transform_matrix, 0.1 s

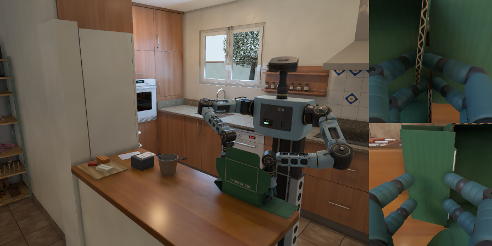R 407 -117 1020, 0 1 -100, -1 100 1, 34, tips 18 -26 131, 19 24 130, -19 24 130, -19 -26 131. L 409 126 956, 0 -1 -100, 0 100 -1, 0, tips 18 -3 122, 19 -17 129, -19 -8 128, -19 8 128. Base. Camera 1491 662 1627, -67 -70 -23, -72 69 -1
right matrix: -1.000 -0.014 0.002 0.407 -0.013 1.000 0.009 -0.117 -0.002 0.009 -1.000 1.020; gripper: 0.034; thumb: 0.018 -0.026 0.131; index: 0.019 0.024 0.130; middle: -0.019 0.024 0.130; ring: -0.019 -0.026 0.131
left matrix: -1.000 -0.001 0.003 0.409 -0.001 1.000 -0.005 0.126 -0.003 -0.005 -1.000 0.956; gripper: 0.000; thumb: 0.018 -0.003 0.122; index: 0.019 -0.017 0.129; middle: -0.019 -0.008 0.128; ring: -0.019 0.008 0.128
base: 0.000 0.000 0.000

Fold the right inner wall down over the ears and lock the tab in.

right matrix: -1.000 -0.013 -0.003 0.406 -0.013 1.000 -0.001 -0.120 0.003 -0.001 -1.000 1.006; gripper: 0.037; index: 0.019 0.027 0.131; middle: -0.019 0.027 0.131
left matrix: -1.000 0.000 0.001 0.410 0.000 1.000 -0.001 0.126 -0.001 -0.001 -1.000 0.954; thumb: 0.019 -0.008 0.119; index: 0.019 -0.008 0.126; middle: -0.019 -0.004 0.127; ring: -0.019 0.003 0.126
